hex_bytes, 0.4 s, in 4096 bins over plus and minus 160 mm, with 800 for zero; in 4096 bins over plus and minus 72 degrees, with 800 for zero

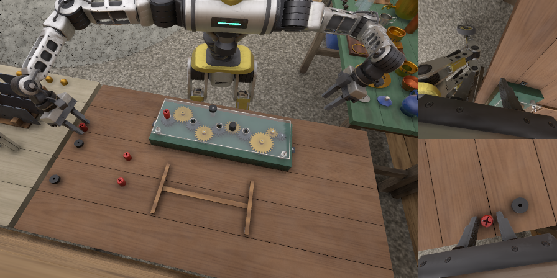R -451 698 465, 42 90 -9, -21 0 -98, 38. L 444 611 532, -37 93 4, -13 0 -99, 48. Base. Camera 1559, 2 86 51, 100 -2 0

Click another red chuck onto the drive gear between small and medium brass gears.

8087FE7F1800800800FFF8008008008008008008F8800800800
